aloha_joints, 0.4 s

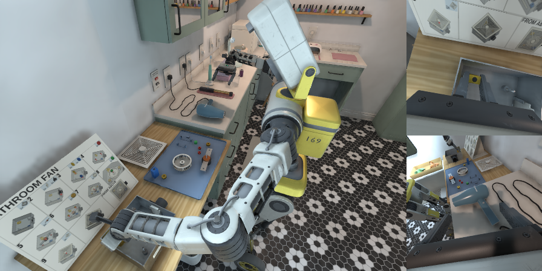R joints 72 72 -69 50 -42 100 -98, 442 -464 241, 14 81 -57, 98 -17 0, 110. L joints 67 78 -89 75 -85 38 -9, 497 535 72, 50 -3 -86, -6 -100 0, 23. Torso joints 458. Base. Camera 101 685 773, 29 -71 -64, -93 -38 0
[1.166, 1.356, -1.545, 1.314, -1.477, 0.668, -0.158, 0.21, 1.265, 1.262, -1.213, 0.873, -0.738, 1.754, -1.711, 1.00, 0.458, 0.000, 0.000, 0.000]

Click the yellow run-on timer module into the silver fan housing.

[1.136, 1.328, -1.546, 1.272, -1.438, 0.647, -0.202, 0.00, 1.265, 1.261, -1.213, 0.872, -0.738, 1.754, -1.711, 1.00, 0.458, 0.000, 0.000, 0.000]
